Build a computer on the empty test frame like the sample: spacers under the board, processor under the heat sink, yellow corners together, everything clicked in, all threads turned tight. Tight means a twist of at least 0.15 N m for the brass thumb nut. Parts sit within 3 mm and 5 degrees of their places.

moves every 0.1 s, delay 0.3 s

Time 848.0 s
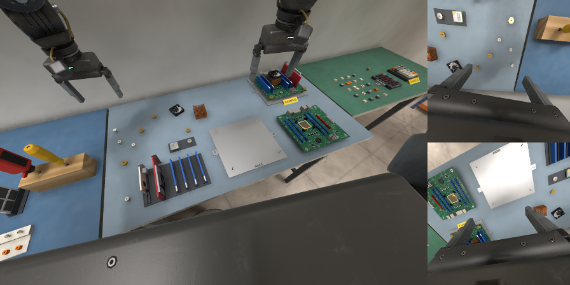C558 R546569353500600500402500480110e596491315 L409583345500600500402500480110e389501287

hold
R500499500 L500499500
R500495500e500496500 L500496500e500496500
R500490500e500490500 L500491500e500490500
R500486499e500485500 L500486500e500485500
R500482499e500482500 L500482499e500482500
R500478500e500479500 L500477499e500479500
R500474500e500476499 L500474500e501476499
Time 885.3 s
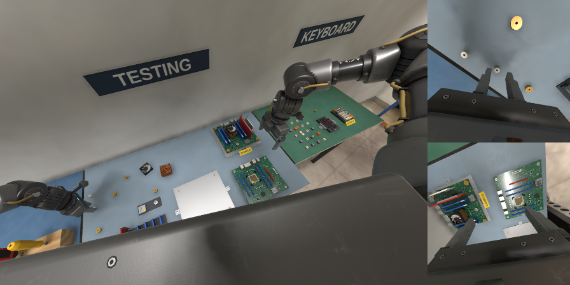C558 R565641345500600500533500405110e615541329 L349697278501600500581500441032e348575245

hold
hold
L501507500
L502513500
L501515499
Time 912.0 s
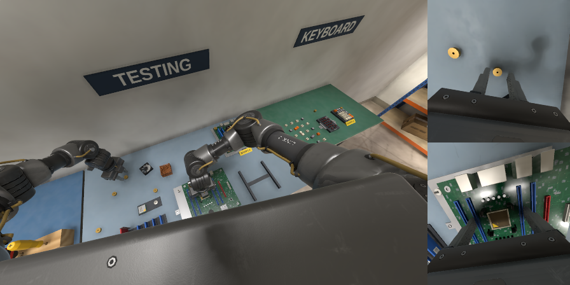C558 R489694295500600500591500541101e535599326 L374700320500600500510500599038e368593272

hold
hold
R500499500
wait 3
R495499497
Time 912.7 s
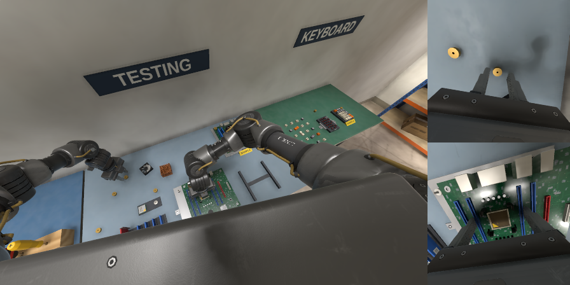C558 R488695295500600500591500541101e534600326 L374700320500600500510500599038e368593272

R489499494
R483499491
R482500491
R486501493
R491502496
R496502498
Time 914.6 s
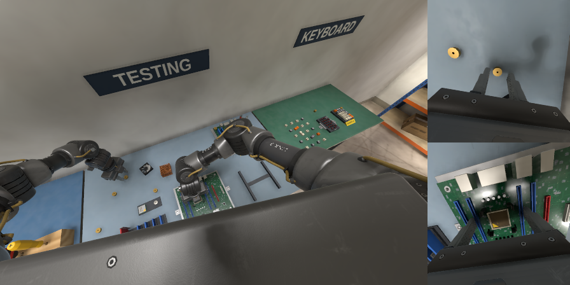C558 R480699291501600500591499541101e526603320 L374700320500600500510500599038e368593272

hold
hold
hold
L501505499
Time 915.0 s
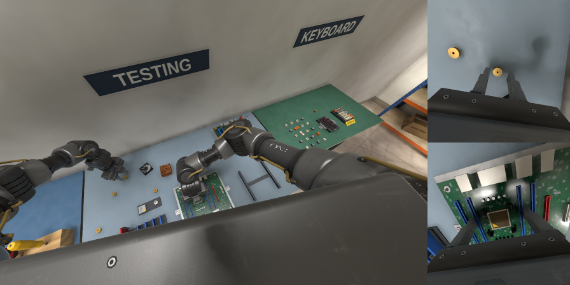C558 R480700291500600500591500541101e527603320 L374700320500600500510500599038e368593272

L502509498
L502511498
L501509499
L501506499
L501502500
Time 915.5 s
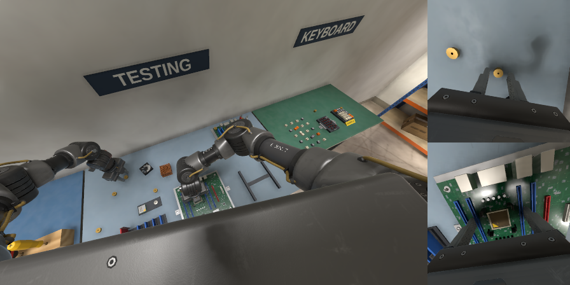C558 R480700291500600500591500540101e527603320 L375703320500600500510500599038e369594273

hold
L500500500501501499462
hold
L500500500500500500500
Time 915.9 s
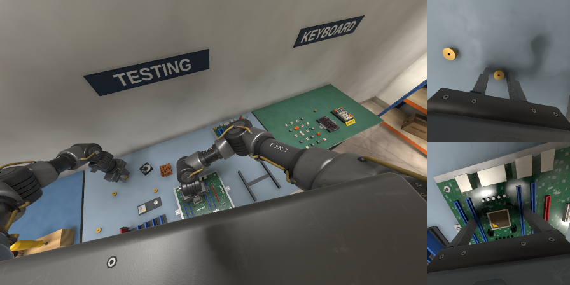C558 R480700291500600500591500540101e527603320 L375704320500600500510500599038e370596273

hold
hold
hold
hold
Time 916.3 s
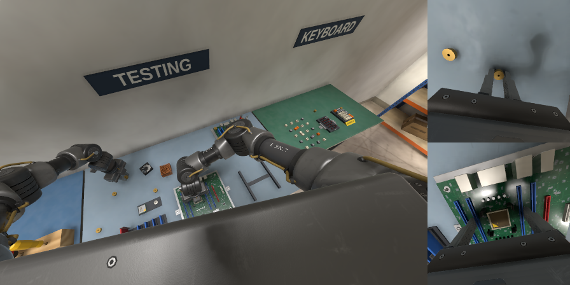C558 R480700291500600500591500540101e527603320 L375704320501600500511500599020e370596273

hold
hold
R500499500
hold
hold
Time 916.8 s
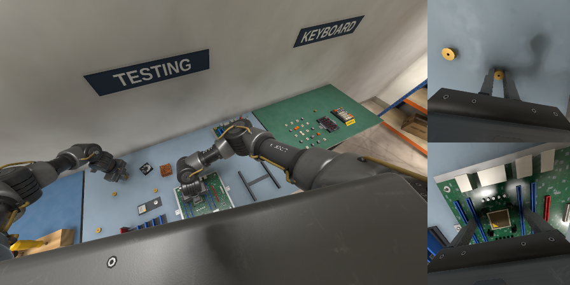C558 R480700291500600500591500540101e527603320 L375704320500600500511500599020e370596273

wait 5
R500501500500500500510
R500501500500500500507
hold
hold
hold
hold
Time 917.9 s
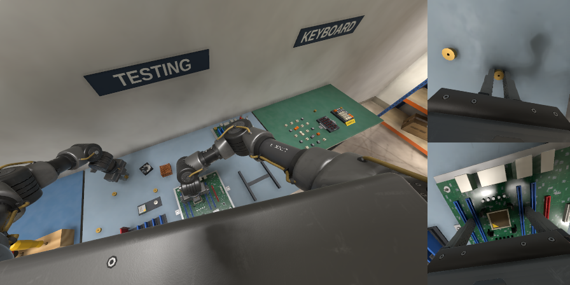C558 R480700291500600500591500541108e527603320 L375704320500600500511500599020e370596273

hold
R501493500 L501495499
R503485501501500500500 L504490499
R508476505 L511486500500499500500
R515472509 L520484500
R523471514e517475523 L529484500500498500500
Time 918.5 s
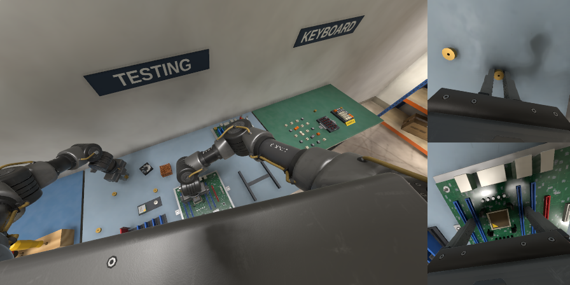C558 R480699291500600500591500541108e527603320 L375704320500600500511500599020e370595272

R531471519e522468527 L538484501
R540471525e533466529 L548484501499497500500
R546472529 L554485501499497500500
R551471532 L559485501500497500500
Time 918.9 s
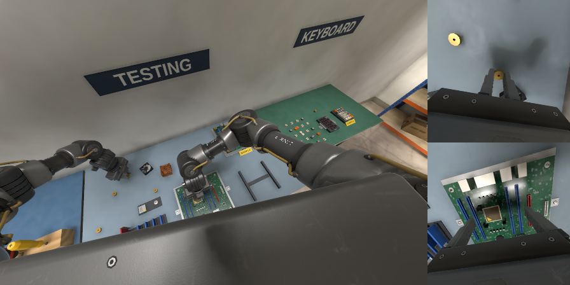C558 R486688294500600501591500540108e531596327 L383698320500600501509499600020e368593272

R554471533 L562485502500497500500
R554471533 L562486502500496500500
R553472533 L562489501500496500500e530502529
R553471533 L562492501500497500500e534495535
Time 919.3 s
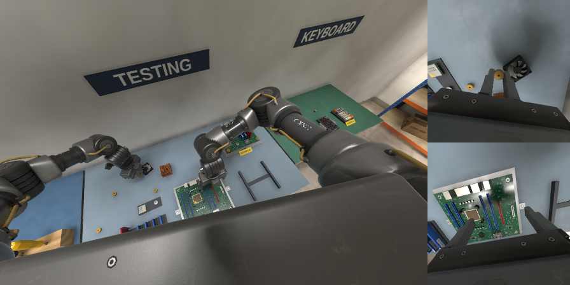C558 R504676306500600501591500540108e549583338 L404692320500600500505500600020e372594276

R553472533 L561495501499497500500e539494536
R554471534 L562498501499496500500e544497533
R553471533 L562499501500496500500e547497530
R552471532 L562499501500497500500e550497527
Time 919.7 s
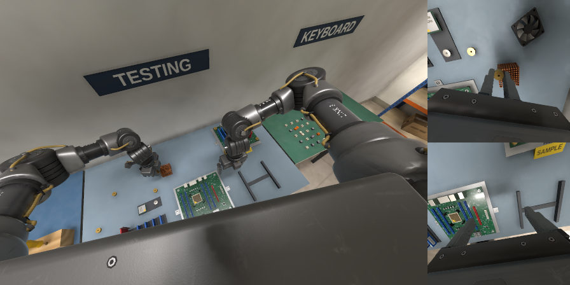C558 R526664320500600501591500541108e576570342 L429687321500600501500499600020e384595288

R548471530 L561499501500497500500e552496524
R541471526 L561499501500496500500e554499519
R534473522 L560499501500496499500e555503513
R526481516 L560500500500497499500e557500511
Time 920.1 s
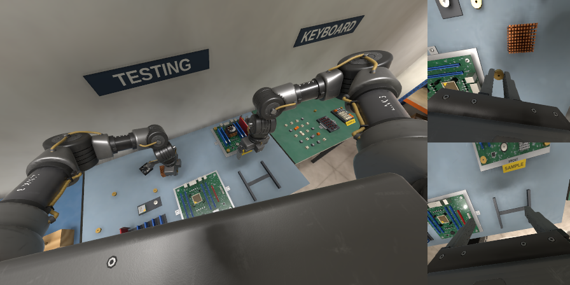C558 R547652333500600501591500541108e602557337 L455686321500600500495500600020e403593301

R518489512 L559501501500497500500e559496509
R510498507 L554503501501497500500e555499504
R505503503 L548506501500497500500e549503498
R501504500 L538511500500498500500e541506494
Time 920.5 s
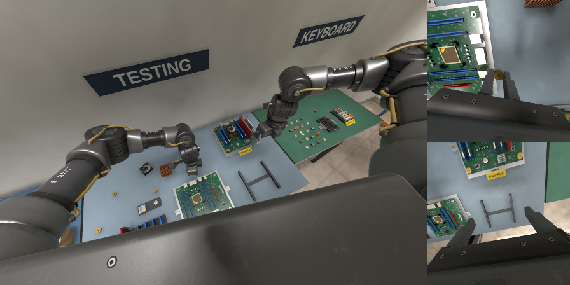C558 R562642343500600501591500541108e616549329 L480686322500600500490500599020e426594307

R499502500 L529513500500498500500
L518513500
L511512500
L505508501
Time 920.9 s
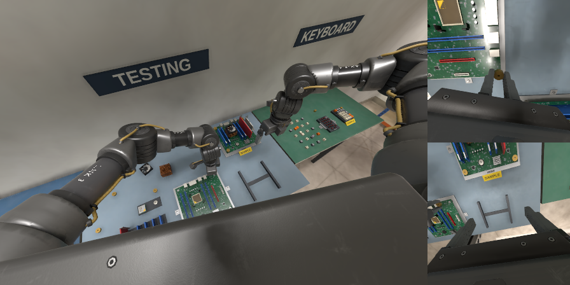C558 R565642345500600501591500541108e618549328 L500689322500600499486501599020e447594307

L502504500
hold
hold
hold
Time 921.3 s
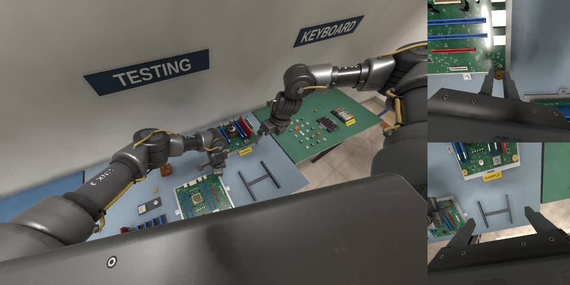C558 R565642345500600501591500541108e618549328 L506694322500600500485500599020e455597305

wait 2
L498500500
L496501500
L495502500
L495502499
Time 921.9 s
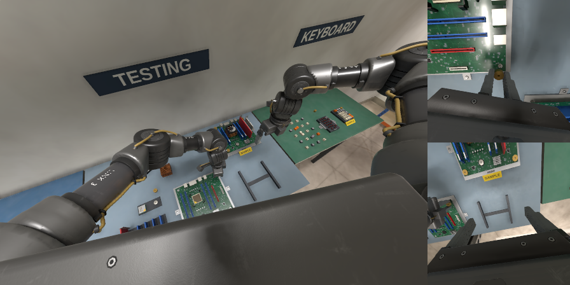C558 R565642345500600501591500541108e618549328 L506694322500600500485500599020e455597305

L495502499
L496503499
L498505500
L499506500
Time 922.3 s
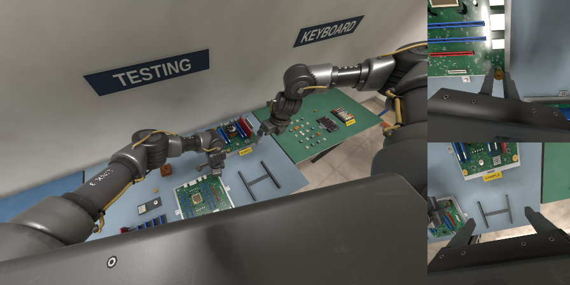C558 R565642345500600501591500541108e618549328 L504695322500600500485500599020e454597305

L500505500
L500505500501500500500
hold
hold
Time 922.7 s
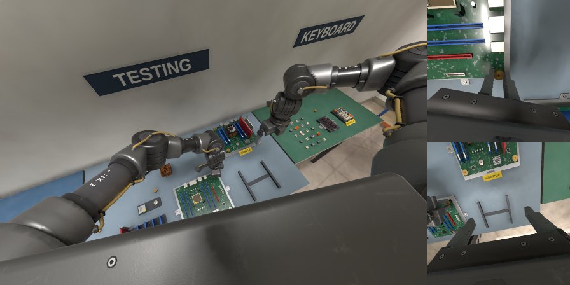C558 R565642345500600501591500541108e618549328 L503697322500600500485500599020e453598304

L500500500500523500500
L500500500499546499500
L500500500499558500500
L500500500500558500500e505492503
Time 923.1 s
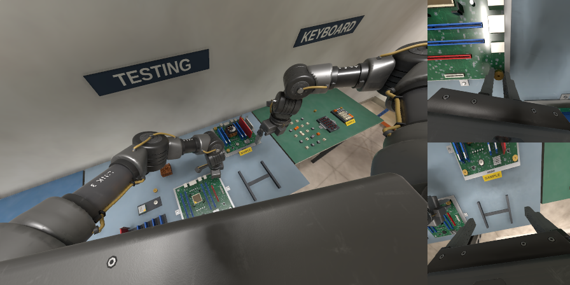C558 R565642345500600501591500541108e618549328 L503698322500600500487500599019e453599304

L500500500500559500500e503498501
L500500500500555500510e502499500
L500500500500536500509
hold
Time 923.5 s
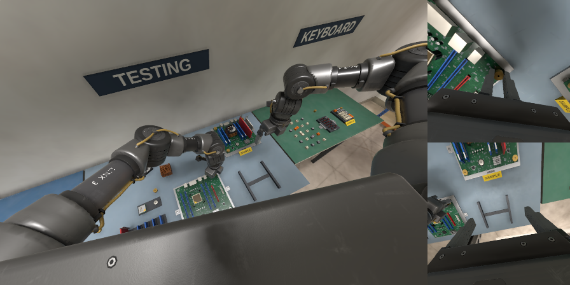C558 R565642345500600501591500541108e618549328 L503698322500600500563500578019e455595306

hold
hold
L499500500500500500500
hold
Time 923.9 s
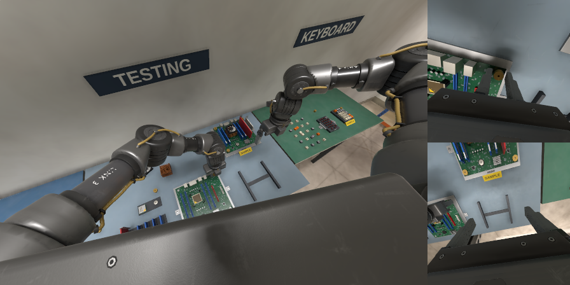C558 R565642345500600501591500541108e618549328 L503698322500600500589500545028e456594306

L500500500
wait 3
L498493499
L496485499
L490479499
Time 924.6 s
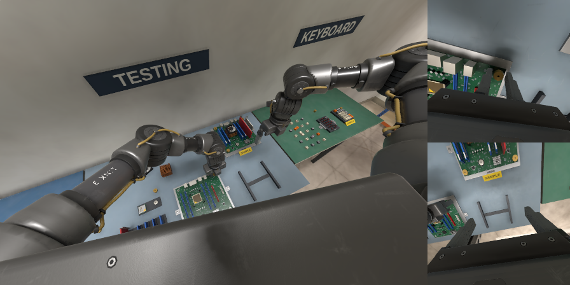C558 R565642345500600501591500541108e618549328 L503698322500600500589500545028e456594306

L483479497
L473485495500499500500
L465492493500498500500
L454496492500498500500
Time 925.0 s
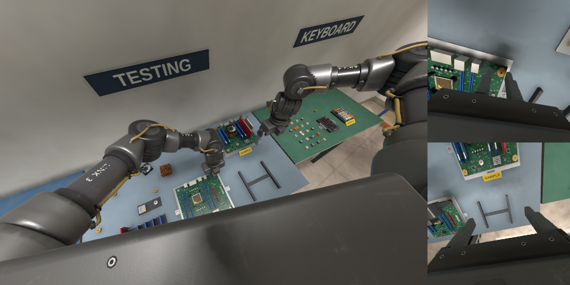C558 R565642345500600501591500541108e618549328 L501692322500600500589500545028e452591308

L448497491500498500510
L442497489500497500500
L441498488500497500500
L439500489500497500500
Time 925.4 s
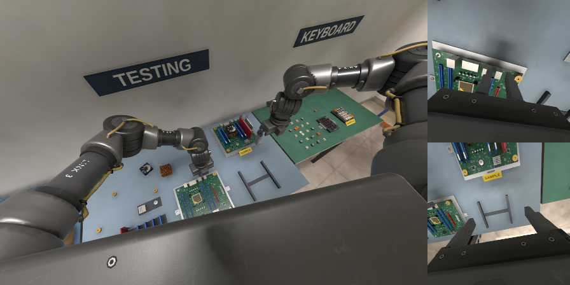C558 R565642345500600501591500541108e618549328 L482688319500600500588500548028e430588310

L440502489499497500500e445493486
L439504489499497500500e447493482
L440505489500498500500e448494478
L439505489500498500500e449494474
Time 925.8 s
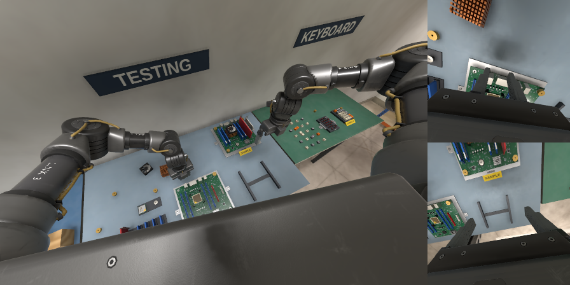C558 R565642345500600501591500541108e618549328 L460688315500600501586500551038e412587307

L440505489500497500500e453494472
L439505489500497500500e455492470
L439506488500497500500
L440506489500497500500
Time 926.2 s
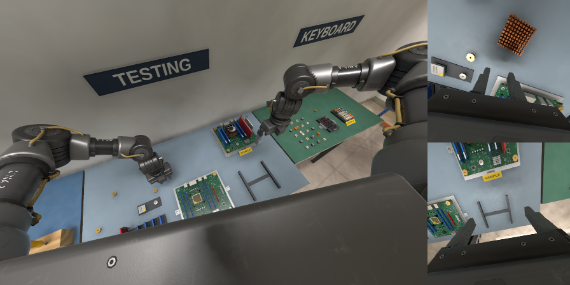C558 R565642345500600501591500541108e618549328 L436689310500600500584500554038e390584298

L439506489500497500500
L440505489500498500500
L440505489500498500500e474490470
L442505489500497500500
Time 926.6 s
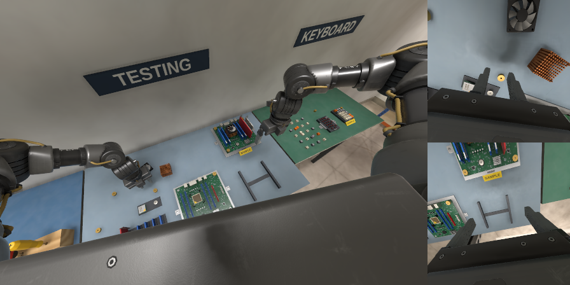C558 R565642345500600501591500541108e618549328 L411692305500600500582500558038e372581285

L444505490500497500500
L450506490500498500500e484501472
L457505492500498501500e488502476
L466506493
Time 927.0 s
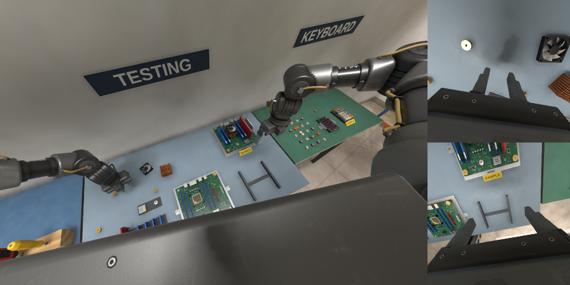C558 R565642345500600501591500541108e618549328 L383695300501600500579500561038e359577269

L475507496500499500500
L485509497500499500500
L493509499
L498506500
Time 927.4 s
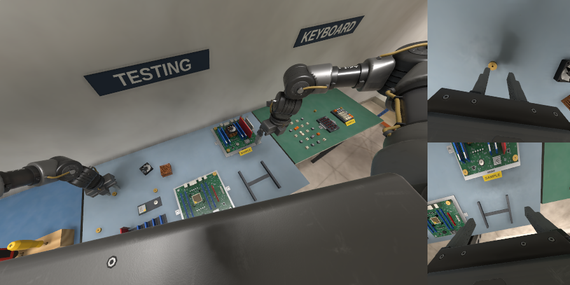C558 R565642345500600501591500541108e618549329 L370697298500600500578500562038e356578263

L500503500
L500501500
hold
hold
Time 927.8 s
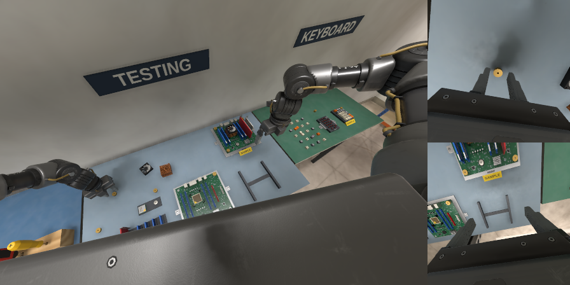C558 R565642345500600501591500541108e618549328 L366700297500600500578500563038e356580262

hold
L501504498
L502508496
L502511496
L501509498
L500506499
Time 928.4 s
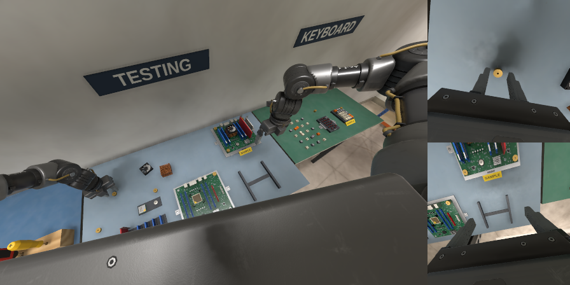C558 R565642345500600501591500541108e618549328 L366701297500600500578500563038e356580262

hold
hold
L501500500500500500462
hold
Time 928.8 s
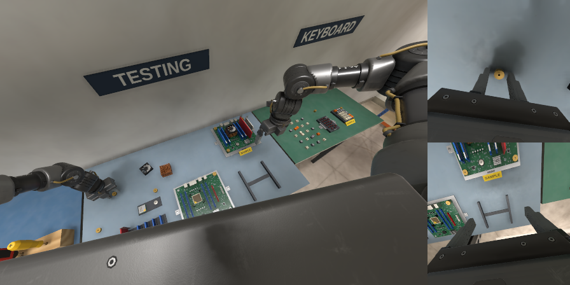C558 R565642345500600501591500541108e618549328 L367704296500600500578500563038e357583263

L500500500
hold
hold
hold
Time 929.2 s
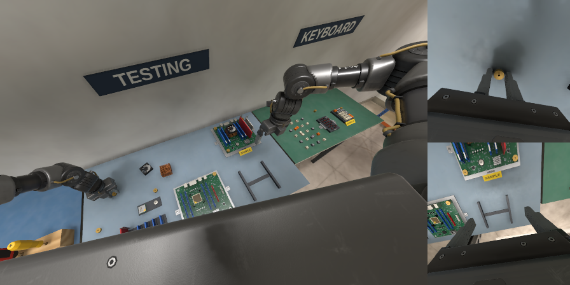C558 R565642345500600501591500541108e618549328 L367704296500600500578500563020e357583263

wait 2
L502495500
L505491499501499500500
L512488496501496500500
L521487492500493500500
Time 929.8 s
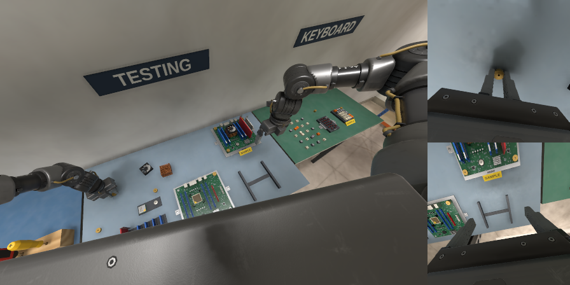C558 R565642345500600501591500541108e618549328 L367704296500600500578500563019e357583262

L531487489500489500500
R500500499500500500460 L541489486500487500500
R498503499499497500460 L549490481499484500500e502502503
R494508498499494500460 L556490480500481500500e506506508
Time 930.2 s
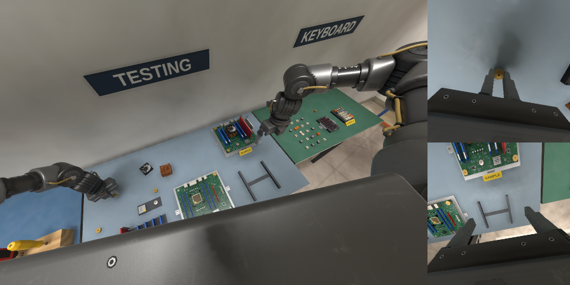C558 R565642345500600501591500541108e618549328 L375699293500600501571500570019e355580260

R489514496499489500460 L559490479500479500500
R483519493500483500460 L562491478500479499500
R476523491500476500471 L562491477499479499500
R470524489500471500500 L561491478499478500500e526521529
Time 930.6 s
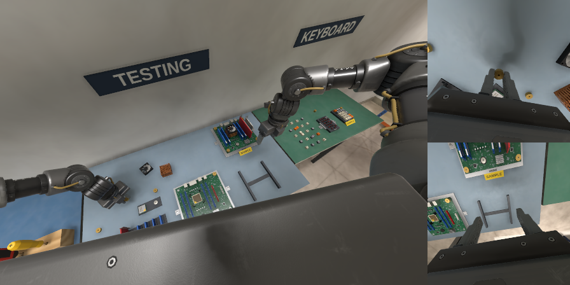C558 R563645344500600500588500548060e616551330 L397695285499600501551500586019e357583262

R466524488500466500500e465514517 L561491478500478500500e534523535
R463525487500463500500e460513517 L561493478500478500500
R461524486500462500500e458516515 L561496478500479500500
R461524485500461500500e457520512 L562499477499478500500
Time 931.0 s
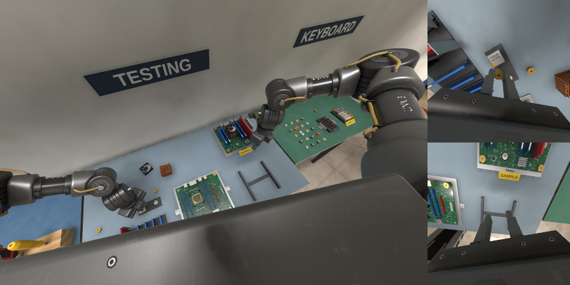C558 R553653340500600500567500574031e608555334 L419691277500600500526500597019e364589269

R461524486500461501500e457519509 L562502478499478500500e577526541
R461524485500461501500 L562504477500478500500e587517542
R461524486500461500500 L557504480500480500500e588509535
R461524485500461500500 L551504482500482500500e583504525
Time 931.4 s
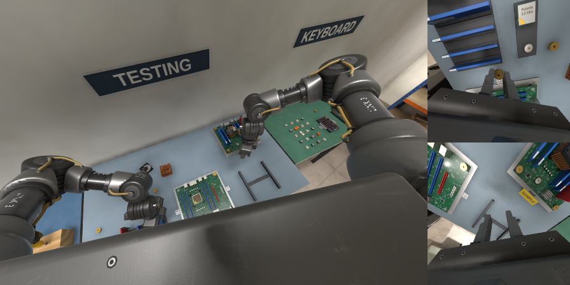C558 R537663334501600500518500598031e591562341 L445690268500600500496500600019e385601284

R462524485500462500500 L541504485499485500500e565505512
R462523486500463500500 L532504488500488500500e546508502
R466524488500466500500 L522505491500491500500e526509496
R470524489500471501500 L513505494500495500500e514507495
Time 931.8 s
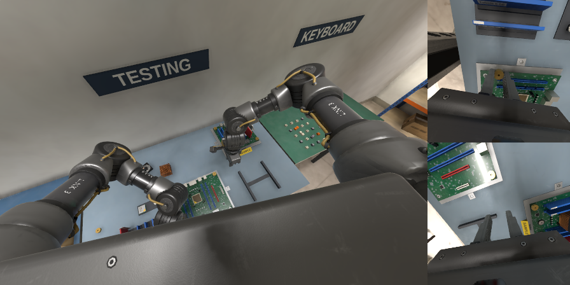C558 R521674328501600500463501593031e571570343 L467692260500600501470499595019e419606298

R477524492500478501500 L507504497e505504497
R484525494500483500500 Le501502499
R490522497500490500500 L501501500
R495518498500495500500
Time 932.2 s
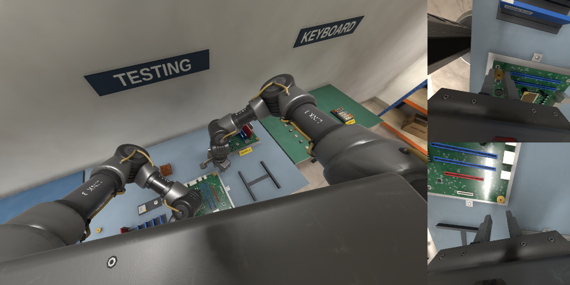C558 R508684324500600500426500567031e555577341 L476694257499600500460500592019e434609298

R498511499
R500505499
hold
hold
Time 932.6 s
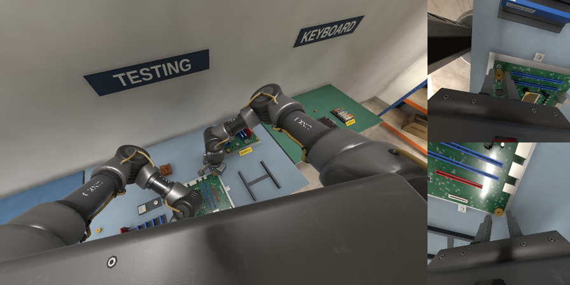C558 R504693322501600500417501556031e548583338 L476694257499600500460500592019e434610298

hold
R500500500
L498501499
R500500500 L497502497500499499500
L496503497
L497504498
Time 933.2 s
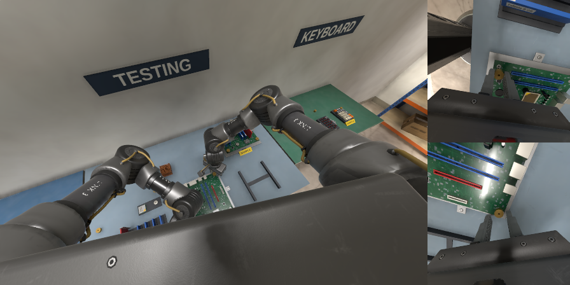C558 R504693322501600500417501556031e547584337 L476694257499600500460500592019e433610298

L499505499
L500506499
L500506500
L500505500
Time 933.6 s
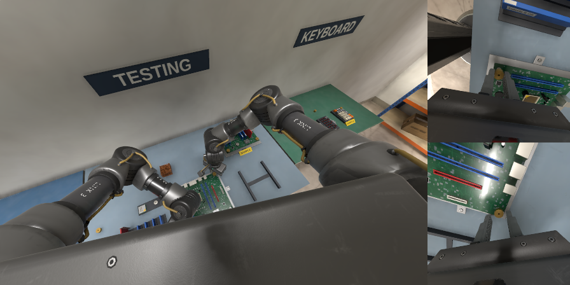C558 R504693322501600500417501556031e547584337 L475696256500600500459500591019e431611297

hold
hold
R500504500 L500500500500524500500
R500509500500499501483 L500500500500549500500e511490509
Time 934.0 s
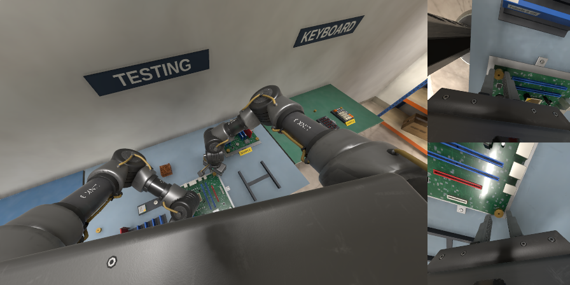C558 R504693322501600500417501556031e547584337 L475698256500600500459500591019e430612296

R500511500 L500500500500561500500
R500510500 L499500500500562500500e505496503
R500506500 L499500501501562500500e501500500
R500505500500504500500 L499500501500561500500e498503497
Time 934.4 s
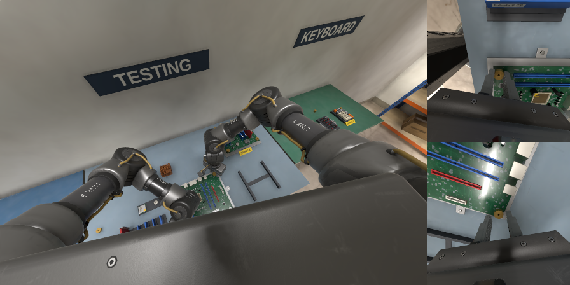C558 R504695322500600500417500556031e547585337 L475698256500600500490500600019e432611297

R500505499500525500500 L499500501500561500500
R500505499500548500500 L499500501500561500500e499502499
R499505499500560500500 L500500501500561500500
R499505500500562500500 L500500501500561500500e499501499
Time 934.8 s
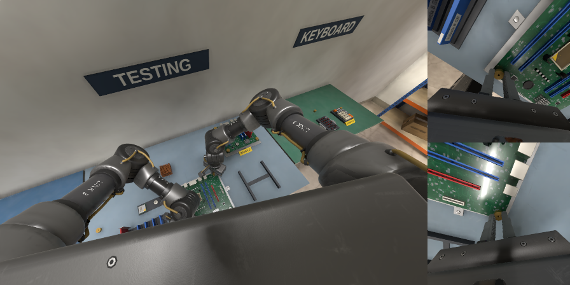C558 R504696323500600500420500560014e548587337 L475698256500600500578500563019e433610299

R499505500500564501500 L500500501500562500500e500500500
R499505500500563501500 L500500501500561500500e501499501
R499505500500563501500 L500500501500561500500e500500500
R499505500500564500500 L500500501500561500500e499500500
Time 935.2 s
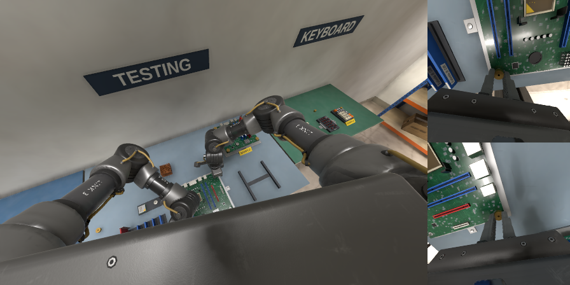C558 R504696323501600500479500598014e552592335 L474698256500600500600500491019e433609299

R499505500500564500500 L500500501500561500500e498501499
R499505500500564500500 L500500501500561500500
R499505500500564501500 L500500501500562500500e499501500
R499505500500564501500e506516490 L500500501500562500500
